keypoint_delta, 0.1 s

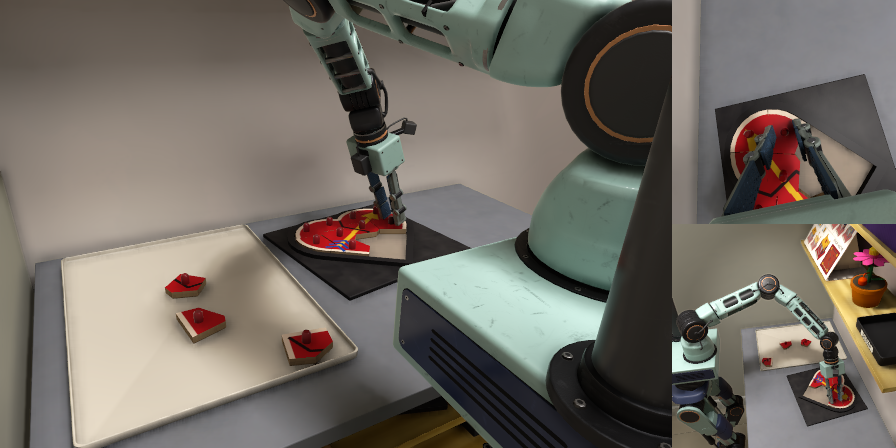R 125 398 962, 29 93 23, 62 0 -78, 32. Base. Camera 1227, 1 41 91, 100 -2 0

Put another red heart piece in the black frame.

R492481493496500501499500504
